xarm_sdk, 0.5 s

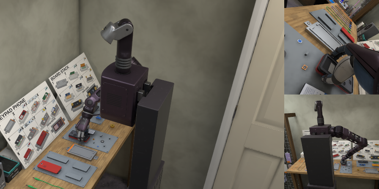R 326 -173 875, 2 1 -100, 2 100 1, 44, tips 12 11 104, 20 67 106, 6 67 106, -9 36 47, -18 36 43. Base. Camera -373 1086 2077, 25 -81 -53, -93 -34 9
arm.set_servo_cartesian([325.6, -172.9, 875.2, 179.3, 0.8, 178.6])
arm.set_gripper_position(463)
arm.move_thumb(12.0, 10.6, 104.5)
arm.move_index(20.3, 66.9, 105.5)
arm.move_middle(5.7, 67.3, 105.7)
arm.move_ring(-8.6, 36.1, 47.0)
arm.move_little(-18.4, 35.6, 42.6)
base.move(0.0, 0.0, 0.0)

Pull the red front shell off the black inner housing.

arm.set_servo_cartesian([325.2, -172.9, 880.4, 179.3, 0.8, 178.7])
arm.set_gripper_position(304)
arm.move_thumb(14.9, 42.6, 96.4)
arm.move_index(18.4, 49.3, 102.3)
arm.move_middle(5.0, 50.0, 101.2)
arm.move_ring(-8.7, 36.1, 46.2)
arm.move_little(-18.1, 35.6, 42.5)
base.move(-0.1, 0.0, 0.0)
